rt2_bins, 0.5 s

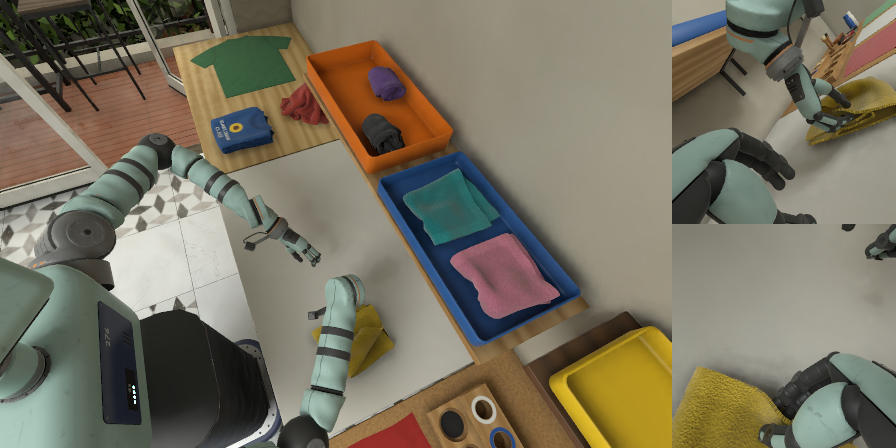R 499 -18 818, -14 -53 -84, 22 81 -55, 9, tips 13 28 104, 18 50 105, 4 50 105. L 480 166 867, 18 -30 -94, -67 66 -34, 34, tips 13 -16 105, 18 -63 105, 4 -63 106. Base. Camera 405 -198 1696, 21 46 -86, 92 -39 1

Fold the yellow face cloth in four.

0 129 130 127 128 128 128 255 130 145 122 127 116 125 128 120 126 128 128 128 128 128 128 148 128 128 128 128 128 128 128 128 128 128 128 128
